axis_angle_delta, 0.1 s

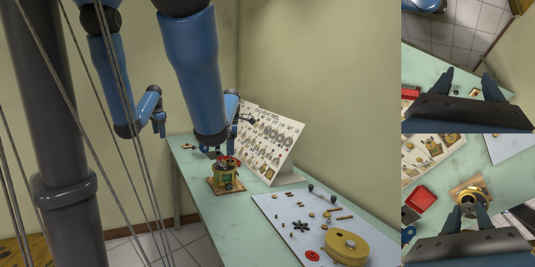R 497 87 160, 0 0 -100, -67 -74 -1, 35. L 390 504 163, 11 10 -99, 2 99 10, 64. Base. Camera -166 -581 527, 58 76 -30, 79 -61 -3

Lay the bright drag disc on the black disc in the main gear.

right position: 0.0 0.1 -0.5; rotation: -0.74 0.67 -0.04 0.1; gripper: 3.0
left position: 0.0 0.0 0.0
base: 0.0 0.0 0.0
